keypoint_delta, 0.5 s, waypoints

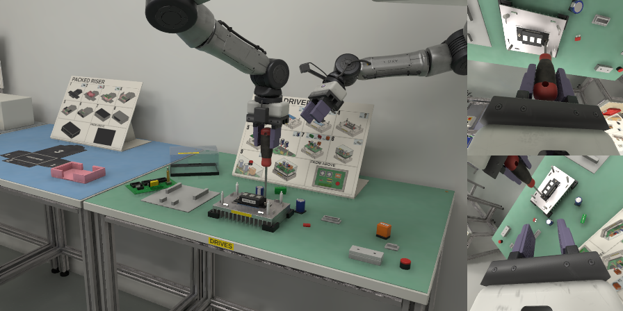R 221 242 1242, -59 69 -41, -36 23 91, 42. L 88 287 1121, -1 100 -2, 87 0 -49, 33. Base. Camera 1349, 0 28 96, 100 -1 0

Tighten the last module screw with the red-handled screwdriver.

R500500500 L501494498493500531506500473 B500500500
